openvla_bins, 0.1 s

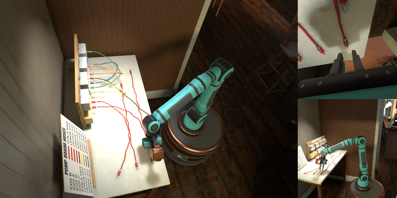R 21 343 1193, 3 90 43, 95 -16 26, 27. Camera 1229, 12 -58 -81

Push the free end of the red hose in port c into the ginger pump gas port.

128 128 128 128 128 128 63
